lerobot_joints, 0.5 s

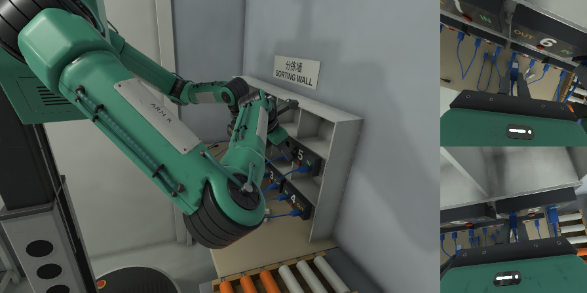R joints 40 36 -55 110 22 -84 60, 626 -184 269, 59 -4 -81, -7 -100 0, 15. L joints 53 10 -72 96 32 -98 78, 576 -42 258, 37 4 -93, 10 -99 0, 15. Torso joints 862. Base. Camera 189 -742 605, 32 85 -42, 94 -35 1
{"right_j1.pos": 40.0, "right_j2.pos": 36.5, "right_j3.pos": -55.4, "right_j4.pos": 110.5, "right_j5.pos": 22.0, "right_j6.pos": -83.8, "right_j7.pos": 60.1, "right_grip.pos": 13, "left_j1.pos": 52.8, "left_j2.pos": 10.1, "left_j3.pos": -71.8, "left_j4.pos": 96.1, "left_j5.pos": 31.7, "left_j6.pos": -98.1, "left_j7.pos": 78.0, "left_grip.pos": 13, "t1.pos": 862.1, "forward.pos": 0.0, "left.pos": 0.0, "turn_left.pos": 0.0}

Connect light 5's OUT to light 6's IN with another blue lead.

{"right_j1.pos": 39.8, "right_j2.pos": 36.6, "right_j3.pos": -55.5, "right_j4.pos": 110.7, "right_j5.pos": 21.8, "right_j6.pos": -83.7, "right_j7.pos": 60.2, "right_grip.pos": 23, "left_j1.pos": 52.8, "left_j2.pos": 10.1, "left_j3.pos": -71.8, "left_j4.pos": 96.3, "left_j5.pos": 31.7, "left_j6.pos": -98.2, "left_j7.pos": 78.0, "left_grip.pos": 0, "t1.pos": 862.1, "forward.pos": -0.4, "left.pos": 0.0, "turn_left.pos": 0.0}
